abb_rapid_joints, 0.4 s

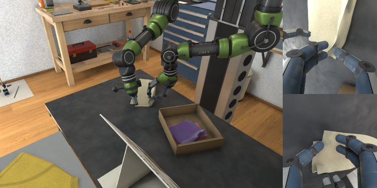R joints -22 13 61 24 -70 126, 442 -51 24, -29 -27 -92, -24 -91 34, 22, tips 0 -20 146, 12 19 147, -12 19 147. L joints -40 -10 90 0 -87 6, 364 -10 45, 45 -31 -84, -69 48 -55, 8, tips 0 14 145, 12 -11 146, -12 -11 146. Torso joints 820. Base. Camera 826 645 617, -43 -70 -58, -86 51 1
T_ROB_R: MoveAbsJ [-22.0,13.2,60.5,23.6,-70.1,125.6], vmax, fine, tool0;
T_ROB_R: g_MoveTo 21.7;
T_ROB_R: Set_thumb [0.0,-19.9,145.6];
T_ROB_R: Set_index [11.5,19.0,146.7];
T_ROB_R: Set_middle [-11.5,18.7,147.0];
T_ROB_L: MoveAbsJ [-40.4,-10.1,90.2,0.3,-86.9,5.5], vmax, fine, tool0;
T_ROB_L: g_MoveTo 8.5;
T_ROB_L: Set_thumb [0.0,14.4,145.1];
T_ROB_L: Set_index [11.5,-11.3,146.1];
T_ROB_L: Set_middle [-11.5,-11.1,146.4];
Set_torso [820.4];
Set_base [0.0,0.0,0.0];

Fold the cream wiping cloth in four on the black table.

T_ROB_R: MoveAbsJ [-21.9,13.2,60.4,23.3,-70.1,125.7], vmax, fine, tool0;
T_ROB_R: g_MoveTo 24.4;
T_ROB_R: Set_thumb [0.0,-22.5,146.7];
T_ROB_R: Set_index [11.5,18.7,146.6];
T_ROB_R: Set_middle [-11.5,18.8,146.9];
T_ROB_L: MoveAbsJ [-40.2,-10.8,91.1,0.7,-87.7,4.7], vmax, fine, tool0;
T_ROB_L: g_MoveTo 22.4;
T_ROB_L: Set_thumb [0.0,20.4,145.1];
T_ROB_L: Set_index [11.5,-19.4,146.5];
T_ROB_L: Set_middle [-11.5,-19.1,146.4];
Set_base [-0.2,0.0,0.0];
